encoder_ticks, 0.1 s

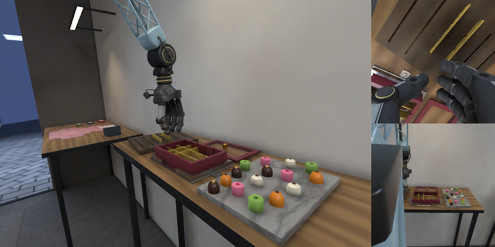R joints 23 35 16 114 -13 30 -21, 668 -101 82, 7 3 -100, 93 36 8, 15, tips 0 -20 176, 30 19 178, 0 18 178, -30 18 178. Torso joints 570. Camera 221 -690 232, 66 73 -18, 73 -68 -6
2315,2441,2230,3340,1901,2388,1813,15,0,-20,176,30,19,178,0,18,178,-30,18,178,570

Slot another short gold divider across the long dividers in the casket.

2213,2438,2158,3331,1945,2378,2010,14,0,-20,176,30,19,178,0,18,178,-30,19,178,570
